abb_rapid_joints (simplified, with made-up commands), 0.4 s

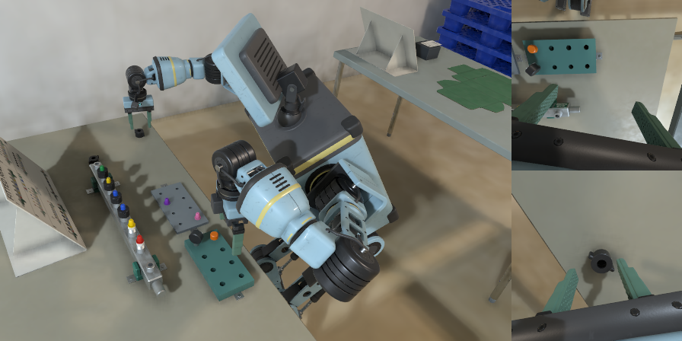R joints 134 69 -107 74 -84 85 -88, 526 -564 50, 0 1 -100, 100 3 0, 58. L joints 158 63 -93 121 120 -106 62, 382 290 257, 0 1 -100, 0 100 1, 110. Torso joints 330. Base. Camera 593 988 994, -28 -75 -60, -95 29 8
T_ROB_R: MoveAbsJ [133.7,69.5,-107.1,73.7,-83.9,85.3,-88.2], v10, fine, tool0;
T_ROB_R: g_MoveTo 58.2;
T_ROB_L: MoveAbsJ [158.0,62.8,-92.6,121.0,119.7,-106.4,62.1], v10, fine, tool0;
T_ROB_L: g_MoveTo 110.0;
Set_torso [329.8];
Set_base [0.0,0.0,0.0];

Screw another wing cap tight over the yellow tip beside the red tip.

T_ROB_R: MoveAbsJ [133.0,68.7,-107.2,73.0,-83.9,84.7,-87.9], v20, fine, tool0;
T_ROB_L: MoveAbsJ [158.0,62.8,-92.6,120.9,119.7,-106.4,62.0], v10, fine, tool0;
Set_base [0.1,-0.1,0.0];
